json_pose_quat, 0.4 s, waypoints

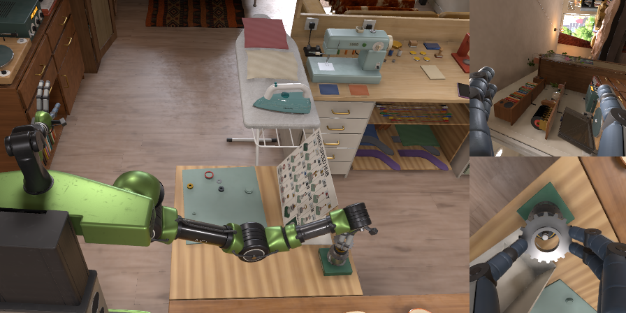R 249 -907 924, 0 1 -100, -90 45 0, 52, tips 0 -35 146, 12 34 147, -12 35 147. L 643 220 1176, 95 0 32, 32 0 -95, 126, tips 0 75 145, 12 -74 147, -12 -74 147. Base. Camera -622 -440 2203, 70 -3 -71, 3 -100 7
{"right": {"position": [0.249, -0.907, 0.924], "rotation": [0.003, -0.526, 0.850, 0.003], "gripper": 0.052, "thumb": [0.000, -0.035, 0.146], "index": [0.012, 0.034, 0.147], "middle": [-0.012, 0.035, 0.147]}, "left": {"position": [0.643, 0.220, 1.176], "rotation": [0.574, -0.412, 0.413, -0.575], "gripper": 0.126, "thumb": [0.000, 0.075, 0.145], "index": [0.012, -0.074, 0.147], "middle": [-0.012, -0.074, 0.147]}, "base": [0.000, 0.000, 0.000]}

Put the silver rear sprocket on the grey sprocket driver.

{"right": {"position": [0.250, -0.910, 0.896], "rotation": [0.000, -0.524, 0.852, -0.001], "gripper": 0.037, "thumb": [0.000, -0.025, 0.144], "index": [0.012, 0.027, 0.146], "middle": [-0.012, 0.027, 0.146]}, "left": {"position": [0.642, 0.220, 1.176], "rotation": [0.574, -0.412, 0.412, -0.575]}, "base": [0.000, 0.000, 0.001]}
